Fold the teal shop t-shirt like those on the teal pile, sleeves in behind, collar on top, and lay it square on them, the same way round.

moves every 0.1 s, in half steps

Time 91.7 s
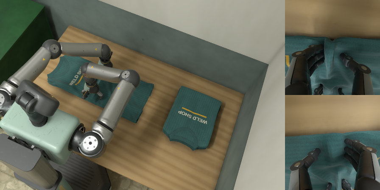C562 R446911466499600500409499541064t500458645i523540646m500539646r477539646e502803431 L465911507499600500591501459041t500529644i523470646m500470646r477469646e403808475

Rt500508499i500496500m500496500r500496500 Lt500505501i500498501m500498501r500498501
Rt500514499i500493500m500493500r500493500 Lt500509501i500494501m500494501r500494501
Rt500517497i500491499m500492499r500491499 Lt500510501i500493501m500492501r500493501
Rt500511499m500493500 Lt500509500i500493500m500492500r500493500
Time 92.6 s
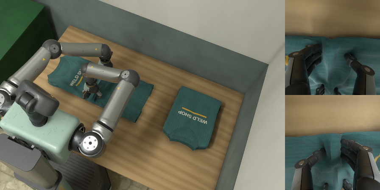C562 R446911466499600500409499541039t500472644i523530646m500529646r477529646e501803431 L465911507499600500591501459062t500541645i523461646m500461646r477462646e403808475

Rt500492501i500505501m500505501r500505501 Lt500486499i500508500m500507500r500508500
Rt500491501i500506500m500506500r500506500 Lt500482496i500510499m500509499r500509499
Rt500492500i500506500m500506500r500506500 Lt500486497i500509499m500509499r500509499
Rt500494500i500505500m500505500r500506500 Lt500492499i500507500m500507500r500507500
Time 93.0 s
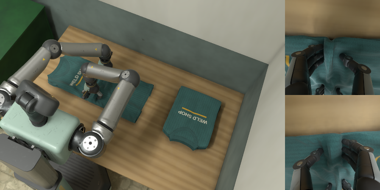C562 R446911466499600500409499541051t500465645i523533646m500533646r477533646e502803431 L465911507499600500591501459038t500526643i523470646m500470645r477469645e403808475

Rt500495500i500504500m500504500 Lt500498500
Lt500501502
Rt500500501i500501500m500501500r500501500 Lt500502501
Rt500507499i500497500m500497500r500497500 Lt500505501i500498500m500498500r500499500
Rt500514498i500493500m500493500r500494500 Lt500509502i500495501m500495501r500495501
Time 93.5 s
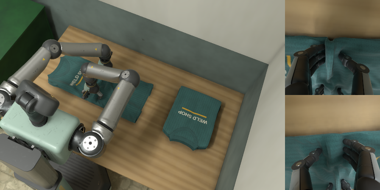C562 R446911466499600500409499541055t500463645i523535646m500535646r477535646e502803431 L464911507499600500591501459035t500525644i523473646m500473646r477472646e403808475

Rt500518496i500491499m500491499r500492499 Lt500509502i500494501m500494501r500494501
R501502498i500491499m500491499r500491499 Lt500509501i500494501m500494501
Rt500507499 Lt500507500i500495500m500495500r500495500
Rt500502501r500496501 Lt500506500i500495500m500495500
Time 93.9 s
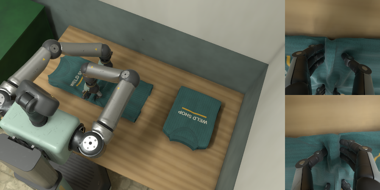C562 R446911466499600500409499541032t500477642i523527645m500527645r477527645e501803432 L465911507500600500591501459047t500533645i523469647m500469646r477469646e403808475

Rt500499502i500497501m500498501 Lr500496500
Rt500498502i500499501 Lt500498499i500501500m500500501r500500501
Rt500495501i500502501m500502501r500501500 Lt500491499i500505500m500505500r500504500
Rt500492501i500505500m500504500r500504500 Lt500484497i500508499m500508499r500508499
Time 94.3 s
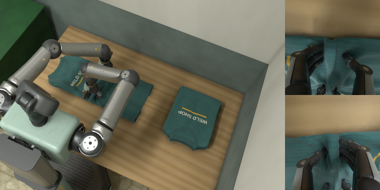C562 R446911466499600500409499541032t500476644i523525646m500525646r477526646e501803432 L465911507499600500591501459049t500534644i523467646m500467646r477467646e403808475

Rt500492501i500505501m500505501r500505501 Lt500483497i500509499m500509499r500509499
Rt500492501i500505501m500505501r500505501 Li500508499m500507499r500508499
Rt500494501i500505501m500505501r500505501 Lt500495500m500505500
Rt500495501m500505501r500505501 Lt500499501i500504500r500504500
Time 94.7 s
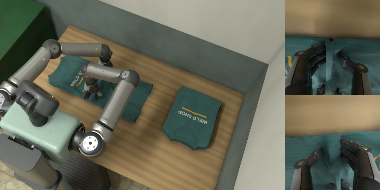C562 R446911466499600500409500541043t500468645i523529646m500529646r477529646e502803431 L465911507499600500591501459026t500520642i523476645m500476645r477475645e403808475

Ri500504501 Lt500502502
Rt500501500i500501500m500501500r500501500 Lt500502501i500501501r500501501
Rt500507499i500497500m500496500r500497500 Lt500505501i500498501m500498501r500498501
Rt500514497i500493499m500493499r500494499 Lt500508501i500495501m500495501r500496501
Rt500517495i500491498m500491498r500491498 Lt500508501i500494501m500495501r500495501
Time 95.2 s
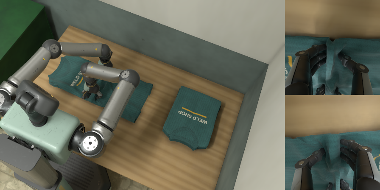C562 R446911466499600500409499541035t500474644i523527646m500527646r477527646e501803431 L465911507500600500591501459032t500525644i523476646m500475646r477475646e403808475

Rt500512497i500492499r500493499 Lt500508501i500494501m500495501r500495501
Rt500505499m500496500 Lt500506501m500495501r500495501
Rt500500501i500498501r500498501 Lt500505501i500496501
Rt500498502 Li500496501m500496501r500496501
Rt500498502i500500501 Lt500501500i500499500m500499500r500499500
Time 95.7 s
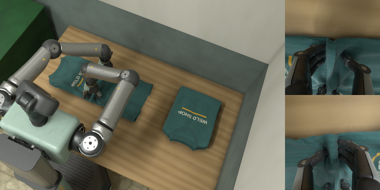C562 R446911466499600500409500541024t500480643i523521646m500522646r477522646e501803432 L465911507500600500591500459042t500531645i523472647m500472647r477472647e403808475

Rt500496502i500502501m500502501r500501501 Lt500493498i500504499m500503499r500503499
Rt500494501i500504501m500504501r500504501 Lt500487497i500507499m500506499r500507499
Rt500493501i500505501m500504501 Lt500483495i500509498m500508498r500508498
Rt500494501m500504501r500505501 Lm500507499r500508499
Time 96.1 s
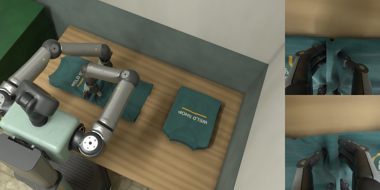C562 R446911466500600500409500541031t500474645i523523646m500524646r477523646e501803431 L465911507499600500591501459023t500519642i523478645m500478645r477478645e403808475

Rt500495501i500505501m500504501 Lt500494499m500505500
Rm500504501r500504501 Lt500500502i500502501m500502501r500502501
Rt500497500i500505500m500504500r500504500 Lt500503502
Rt500502499i500499500m500499500r500501500 Lt500503502i500500501m500500501
Rt500507498i500496499m500496499r500497499 Lt500505502i500498501m500498501r500498501
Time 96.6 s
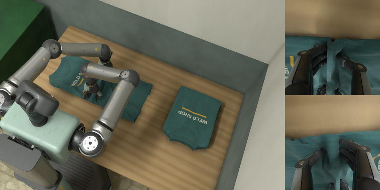C562 R446911466500600500409500541035t500472645i523525646m500525646r477525646e501803431 L465911507499600500591501459020t500518643i523481646m500480646r477480646e403808475

Rt500513497i500493499m500493499r500494499 Lt500507502i500496501m500496501r500496501
Rt500516495i500492498m500492498r500492498 Lt500507502i500496501
Rt500512497r500494499 Lt500506501i500495501m500496501r500496501
Rt500505499i500496500m500496500r500496500 Lt500505501m500496501r500496501
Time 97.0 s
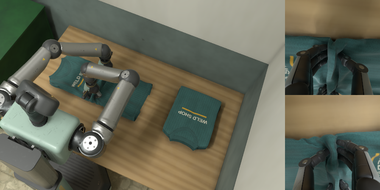C562 R446911466500600500409500541015t500486641i523518644m500518645r477519644e501803432 L465911507500600500591500459029t500524645i523478646m500478646r477478646e403808475

Rt500501501 Lt500500501i500499501m500499501r500499501
Rt500498502i500499501m500499501r500499501 Lt500497500i500501500m500501500r500501500
Rt500497502i500500501 Lt500492498i500504499m500503499r500503499
Lt500489497i500506499m500505499r500505499
Rt500498501r500500501 Lt500486495i500508498m500507498r500507498
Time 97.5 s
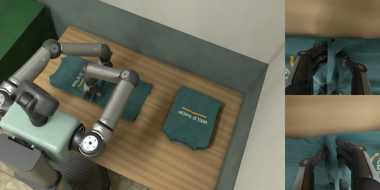C562 R446911466500600500409500541016t500483643i523517646m500517646r477518645e501803432 L465911507500600500591500459022t500519644i523480646m500480646r477480646e403808475

Rt500497501i500501501m500501501 Lt500488496m500507499r500507499
Rt500498501i500500501m500500501r500499501 Lt500490497i500506499m500507499r500507499
Rt500503500i500499500m500499500 Li500505499r500506499
Rt500508497i500496499m500497499r500497499
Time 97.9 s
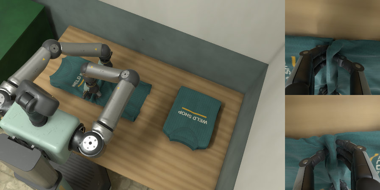C562 R446911466500600500409500541017t500482644i523517646m500517646r477517646e501803432 L464911507500600500591500459006t500510641i523487645m500485645r477486645e403808475

Rt500511496i500495498m500495498r500495498 Lt500499500i500502500r500503500
Rt500512495i500494498m500493498r500494498 Lt500497500i500503500r500503500
Rt500510496i500494498r500494498 Lm500505499
Rt500508497i500495499m500495499r500495499 Lt500493498i500505499m500506499r500505499
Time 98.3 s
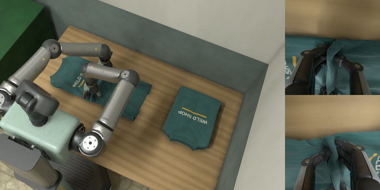C562 R446911466500600500409500541006t500490641i523513645m500514645r477513645e501803432 L464911507500600500591500459006t500510642i523488645m500486645r477487645e403808475

Rt500508497m500495499 Lt500492497i500505499m500507499r500506499
Ri500496499m500494499r500496499 Li500505498m500507498r500506498
Rt500508497r500496499 Lt500492497i500505499m500508498r500505499
Ri500495499
Rt500509497m500493498r500495499 Li500505499r500505499
Rt500509496 Lt500491496i500506498m500508497r500505498
Lm500509497r500505498
Rt500510496i500495498 Lt500490496r500505498
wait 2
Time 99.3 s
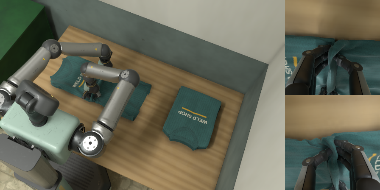C562 R446911466500600500409500541006t500491642i523512645m500514646r477512645e501803432 L464911507500600500591500459004t500509642i523491645m500487646r477491645e403808475

R501492498m500492498r500495499 L499494498
R501484498 L499484498
R499476498i500494498 L499476498r500505498
R497472497t500510495m500491497r500495498 L499470498r500505498
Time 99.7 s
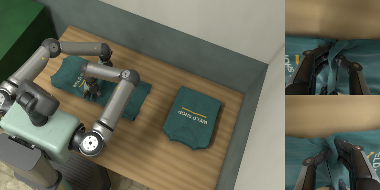C562 R447908466500600500409500541006t500491643i523511645m500514646r477511645e502801431 L465909507500600500591500459004t500509643i523491645m500487646r477491645e402806475

R497468497 L499468498i500505498
R499464498r500495498 L498466499
R501462498 L498462499
R498462499 L498460499
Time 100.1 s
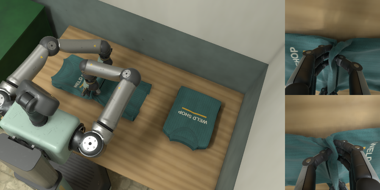C562 R446901465500600500409500541006t500491643i523510645m500514646r477511645e503797429 L465901507500600500591500459004t500509643i523492645m500487646r477491645e401801475

R498460499 L498458499
R499460498 L497460497
R497458497 L499460498
R497460497 L499460498
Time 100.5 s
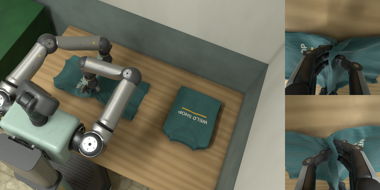C562 R446892465500600500409500541006t500491643i523510645m500514646r477510645e503792428 L465893507500600500591500459004t500509643i523492645m500487646r477491645e400796474

R499462498 L498462499
R499464498e498478493 L498466499
R499468498e498474491 L498466499
R498470499e498480493 L499470498
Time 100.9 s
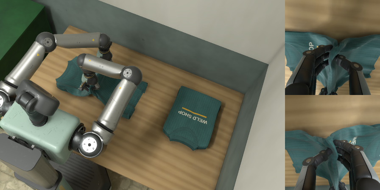C562 R446884465500600500409500541006t500491643i523510645m500514646r477510645e503787426 L465885507500600500591500459004t500509643i523492645m500487646r477491645e400791473

R498474499e497484495 L499474498
R499478498e495482494 L499478498
R499488498e495486496
L497496497
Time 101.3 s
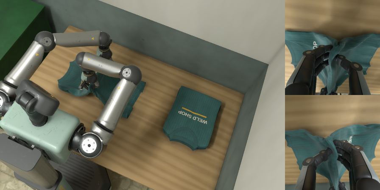C562 R446880465500600500409500541006t500491643i523510645m500514646r477510645e502783424 L465881507500600500591500459004t500509643i523492645m500487646r477491645e400789472

hold
hold
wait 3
R499498498
R499490498e500494500 L499490498e504498499
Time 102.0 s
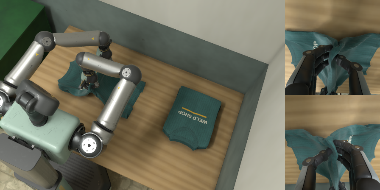C562 R446880465500600500409500541006t500491643i523510645m500514646r477510645e502783424 L465881507500600500591500459004t500509643i523492645m500487646r477491645e400789472

R499476498e500480500 L499476498e504484499
R499462498e500468500 L498462499e504470499
R499450498e500458500 L497450497e505460497
R499446498e501454498 L497446497e505456497
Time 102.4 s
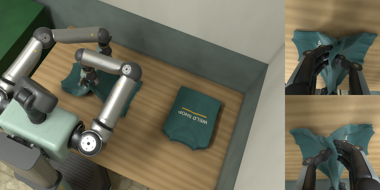C562 R446871465500600500409500541006t500491643i523510645m500514646r477510645e502776424 L465872507500600500591500459004t500509643i523492645m500487646r477491645e399782472

R498448499e500456500 L499448498e505458497
R498458499e499460502 L499456498e507464498
R498458499e499460502 L499458498e507464498
R499458498e499460502 L498458499e504464499
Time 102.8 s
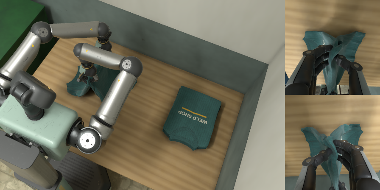C562 R446861465500600500409500541006t500491643i523510645m500514646r477510645e502766424 L465862507500600500591500459004t500509643i523492645m500487646r477491645e399772472

R499456498e500460500 L499456498e504462499
R499458498e499460502 L499456498e504464499
R499464498e499464504 L497464497e506466500
R499476498e499474504 L497476497e506476502
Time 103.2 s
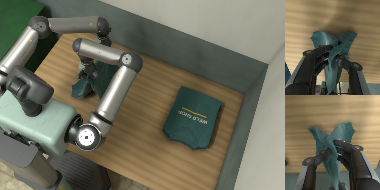C562 R446853465500600500409500541006t500491643i523510645m500514646r477510645e502757424 L465854507500600500591500459004t500509643i523492645m500487646r477491645e399763472

hold
hold
hold
hold
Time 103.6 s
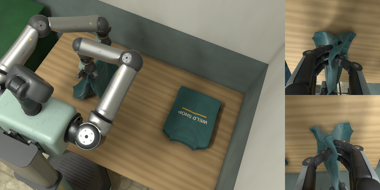C562 R446853465500600500409500541006t500491643i523510645m500514646r477510645e502755424 L465854507500600500591500459004t500509643i523492645m500487646r477492645e399762472

hold
hold
hold
hold
hold
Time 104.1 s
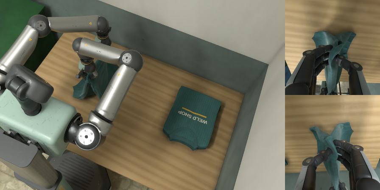C562 R446853465500600500409500541006t500491643i523510645m500514646r477510645e502755424 L465854507500600500591500459004t500509643i523492645m500487646r477492645e399762472

hold
L499498498
hold
R499496498
R499490498 L497490497
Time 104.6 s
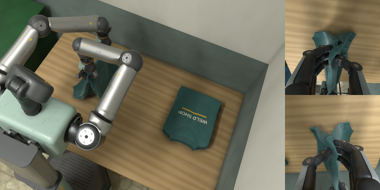C562 R446852465500600500409500541006t500491643i523510645m500514646r477510645e502755424 L465853507500600500591500459004t500509643i523492645m500487646r477492645e400762472

R497480497 L497480497
R497474495 L497472495
R499468496e495474488 L497468495
R499464496e491460483 L499464496
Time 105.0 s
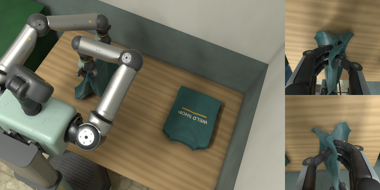C562 R446847465500600500409500541006t500491643i523510645m500514646r477510645e502752422 L465848507500600500591500459004t500509643i523492645m500487646r477492645e399759471

R497462495e493464483 L500462494
R497460495e496474486 L498460493
R497458495 L497458495
R499456496 L497456495
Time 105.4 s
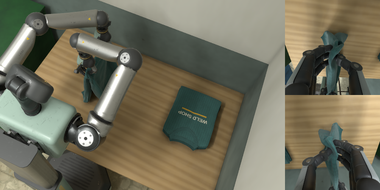C562 R446838464500600500409500540006t500491643i523510645m500514646r477510645e501745419 L465839506500600500591500459004t500509643i523492645m500487646r477492645e399754469

R500456494 L498458493
R499458496e493470481 L498460493
R499460496e486462477 L497460495
R497462495e487468479 L497462495
